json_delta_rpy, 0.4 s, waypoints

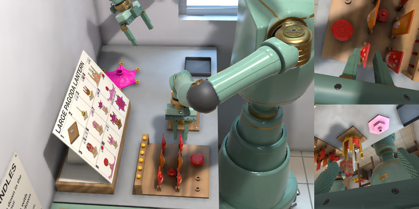R 482 -170 296, -45 28 -85, -55 -84 2, 110. L 375 203 90, 7 37 -93, 99 -16 2, 26. Base. Camera 474 1182 1220, -2 -72 -70, -100 7 -5

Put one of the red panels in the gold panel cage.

{"right": {"position": {"x": 0.1, "y": -0.1, "z": -0.1}}, "left": {"position": {"x": 0.4, "y": 0.0, "z": -0.4}, "rotation": {"roll": 0.0, "pitch": 0.0, "yaw": -0.5}, "grip": 0.00}, "base": {"forward": 0.0, "left": -0.1, "turn_left": 0.0}}
